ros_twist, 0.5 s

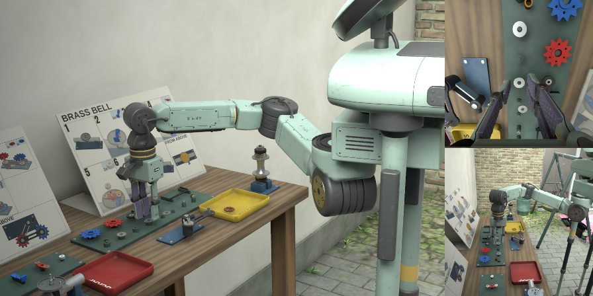R 729 -15 45, 0 0 -100, 98 -21 0, 31. Camera -90 1233 675, 41 -86 -30, -91 -42 -4

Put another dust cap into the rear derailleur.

twist: {linear: {x: 0.000, y: 0.001, z: -0.014}, angular: {x: 0.00, y: 0.00, z: 0.00}}
gripper: {position: 0.031}
